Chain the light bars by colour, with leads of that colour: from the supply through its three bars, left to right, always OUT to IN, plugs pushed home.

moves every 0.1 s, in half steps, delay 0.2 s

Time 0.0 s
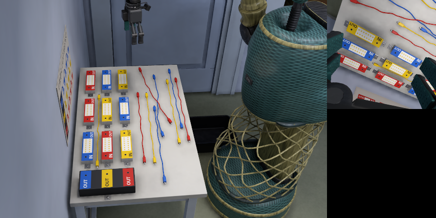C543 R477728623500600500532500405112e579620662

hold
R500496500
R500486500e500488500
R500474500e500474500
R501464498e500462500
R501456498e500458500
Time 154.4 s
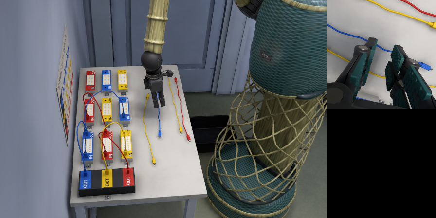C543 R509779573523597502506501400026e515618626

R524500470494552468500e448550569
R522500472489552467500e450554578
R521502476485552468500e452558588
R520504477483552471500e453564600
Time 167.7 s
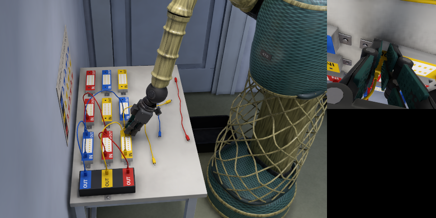C543 R478792540454589495510500400011e535631578

hold
hold
hold
R498506499
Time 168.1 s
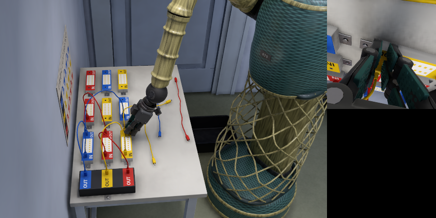C543 R478792540454589496510500400011e535630578

R498508499
hold
hold
R498502499
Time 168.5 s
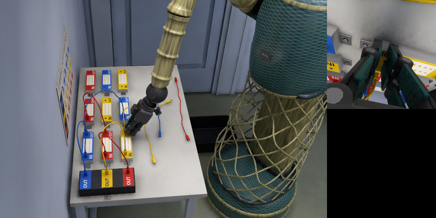C543 R478792540454589495510500400011e535630578

hold
hold
hold
R500500500
hold
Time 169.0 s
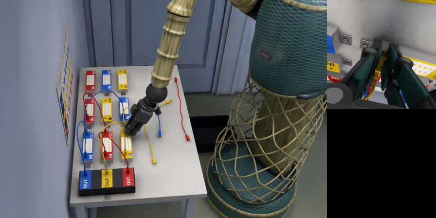C543 R478792540454589495510500400011e535630578

hold
hold
R500500500500500500515
hold
hold
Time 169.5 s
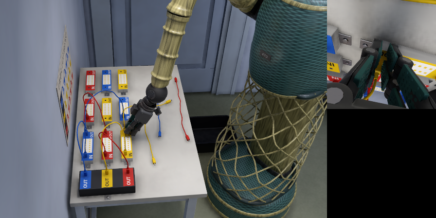C543 R478792540454589495510500400011e535630578

hold
R503498500
R510486501
R524470505501500498500
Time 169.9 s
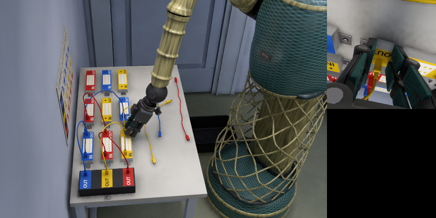C543 R478792540454589495510500400026e535630578

R550456522502496489500
R565452535503492479500e496438568
R555466537502490473500e448458608
R539482534504490469500e411486635
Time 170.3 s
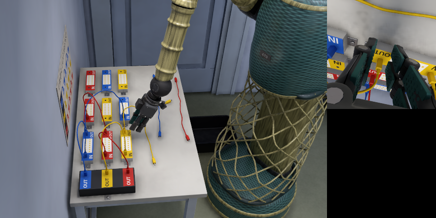C543 R487783545461592495513500401026e538620585

R532490530506490468500e400508641
R537490530506490466500e402524643
R543488535507488461500e410536636
R545488540510486458500e424542620
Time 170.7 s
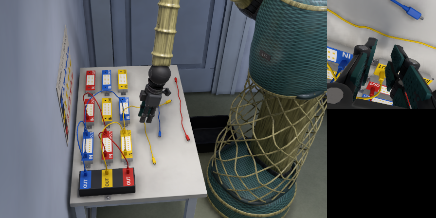C543 R495780552484599497520500402026e520619613

R548490542511484454500e429554611
R551490545515484449500
R553490546516484448500
R551490548516482448500
